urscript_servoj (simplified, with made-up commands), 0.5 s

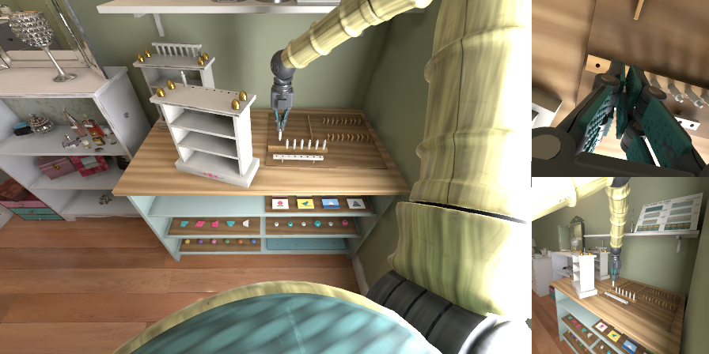R joints 138 32 13 93 -42 -53 43, 787 -402 128, 0 -1 -100, -45 -89 0, 4. Torso joints 517. Base. Camera 123 -34 615, 63 -29 -73, -42 -91 0
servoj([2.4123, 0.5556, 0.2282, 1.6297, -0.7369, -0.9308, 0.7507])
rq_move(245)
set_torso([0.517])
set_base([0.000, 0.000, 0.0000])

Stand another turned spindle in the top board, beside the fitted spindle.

servoj([2.4577, 0.4862, 0.2863, 1.5890, -0.6615, -1.0316, 0.8235])
rq_move(255)
